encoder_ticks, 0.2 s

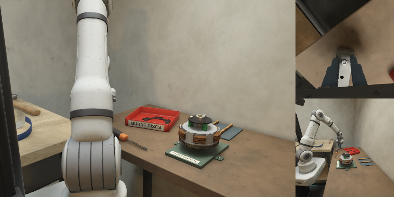R joints -59 25 105 1 50 -11, 321 436 29, -1 0 -100, 94 -35 -1, 20. Torso joints 392. Camera -158 -445 384, 61 75 -26, 78 -63 2
1378,2327,3247,2054,2618,1920,20,392

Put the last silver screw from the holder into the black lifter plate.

1378,2328,3247,2055,2617,1919,0,392
